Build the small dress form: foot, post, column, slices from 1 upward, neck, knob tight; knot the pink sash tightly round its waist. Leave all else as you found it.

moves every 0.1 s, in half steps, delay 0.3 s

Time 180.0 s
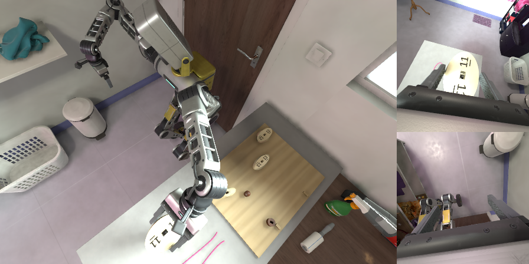C563 R384720437500600500434500575110e401659507 L487652245448570452432500573079e505627342

hold
hold
hold
hold
hold
L500522500
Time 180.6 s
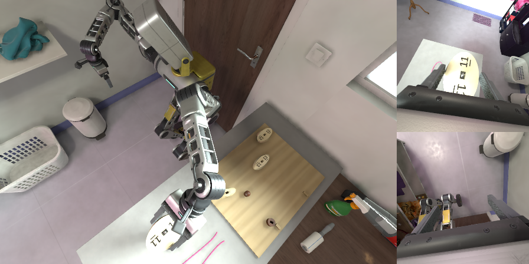C563 R384720437500600500434500575110e401659507 L486656246448570452432500574079e504627343

L500548500
L498570499e495502502
L498578499
L502566501
L502544501
L499520502
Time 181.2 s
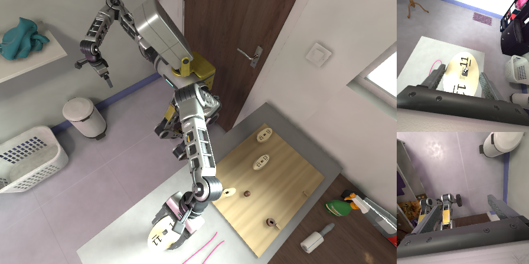C563 R384720437500600500434500575110e401659507 L486667245448570452432500574079e502627343

L500506500
L500502500
hold
L500502500502500501516
hold
hold
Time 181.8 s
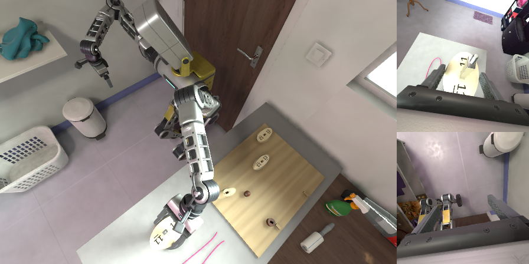C563 R384720437500600500434500575110e401659507 L486675246448570452432500574079e502628342

hold
L502494501
L514478512
L531464527
L559468552501498498500
L585484571505492496500
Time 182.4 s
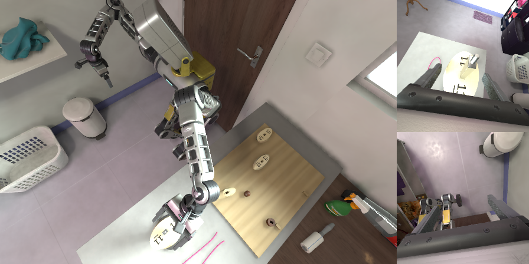C563 R384720437500600500434500575110e401659507 L486675246447570452432499574095e502628342

L599508573512476490500
L603530562521460486500
L601542552526450484500
L601548549527448482500e465510507
L592544545525450486500
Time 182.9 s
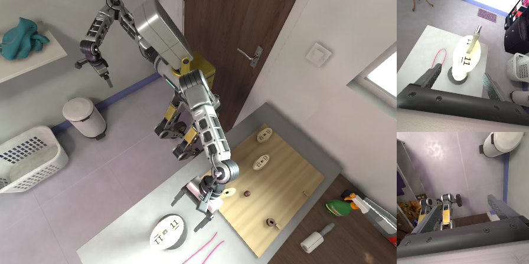C563 R384720438500600500434500575110e401659507 L507671261457575450424499564095e503621356

L584540543523454489500
L580540541524454492500
L580540541523454494500
L582540542521454498500
L583540545521452499500
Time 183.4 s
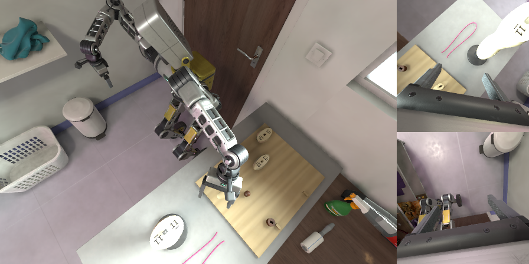C563 R384720437500600500434500575110e401659507 L532682274488589457403499524095e495625354

L578538545518454500500
L572534539515458501500
L579536543513454502500e524512463
L586540546513448502500e531512457
L576538544510452503500
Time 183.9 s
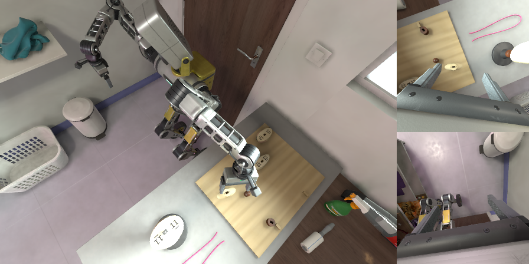C563 R384720437500600500434500575110e401659507 L553693285504596473402499481095e497629344

L565534540506458501500
L567536554503454499500
L573542573501446498500
L569546589497440496500
L560546598496438494500
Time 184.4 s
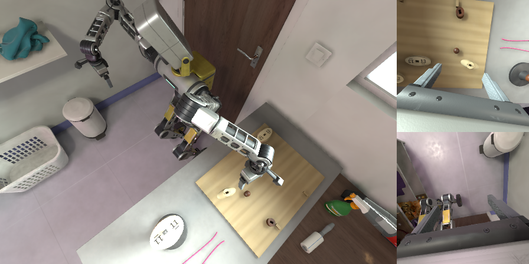C563 R384720437500600500434500575110e401659507 L574703297511598485419500441095e505632334

L552542596497442489500
L549540588497446487500
L545534579497454487500
L540530572498458486500
L543532578498454481500
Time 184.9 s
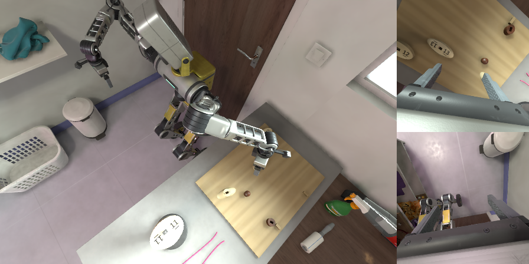C563 R384720437500600500434500575110e401659507 L589714319521597490458500409095e510635329

L550536586500450478500
L546534582502454479500
L538528571504460479492
L539530576505458478500e550518485
L547534589507452472485e565526482
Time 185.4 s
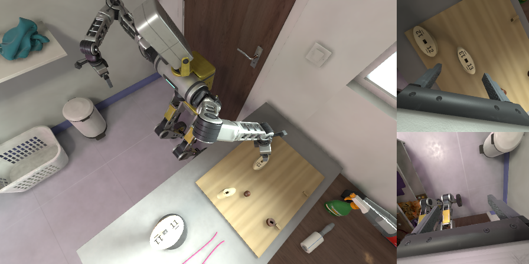C563 R384720437500600500434500575110e401659507 L602723341538592502502501400095e519639323

L549536597512448472500e572544474
L546534595515448472489e572554474
L539530581515454476500e566554480
L529522562512466481500e553544489
L517512533505482489500e530524495
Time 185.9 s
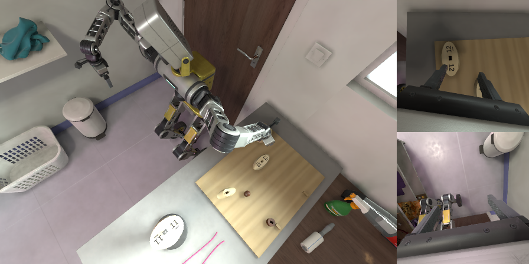C563 R384720437500600500434500575110e401659507 L615733367553579530549501413061e539650316

L505504512502494496500
hold
hold
L488516487
L477534475
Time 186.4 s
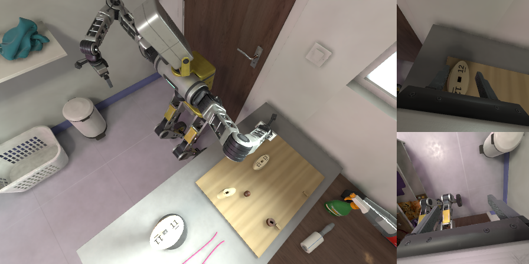C563 R384720437500600500434500575110e401659507 L620737378553571547566500425060e546656314

L469546468
L468552470
L478552482
L495546497
L519530516
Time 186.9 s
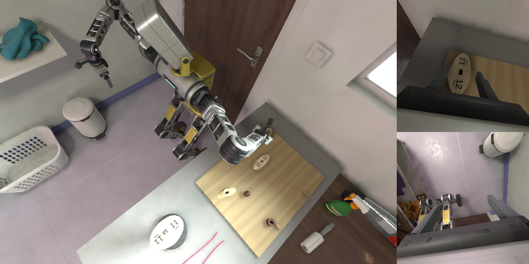C563 R384720437500600500434500575110e401659507 L616743374553571547566500425060e543659312

L538514531
L547504535
L550502534
L543500531500502500500
L532498525
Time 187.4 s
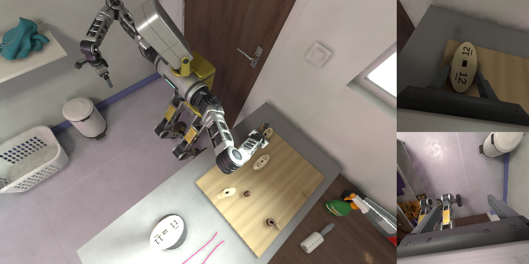C563 R384720437500600500434500575110e401659507 L617752375553570547566500425061e544674308

L524500519
L520500517
L511500510
hold
hold
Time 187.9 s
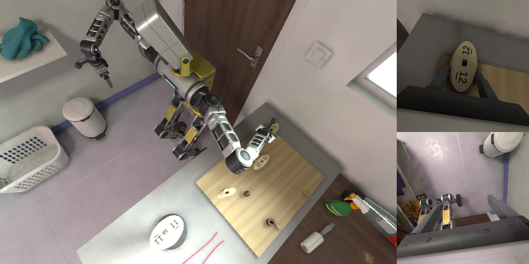C563 R384720437500600500434500575110e401659507 L628753382553571547566500425061e555681310

L500500500500500500520
hold
hold
hold
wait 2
L502500501
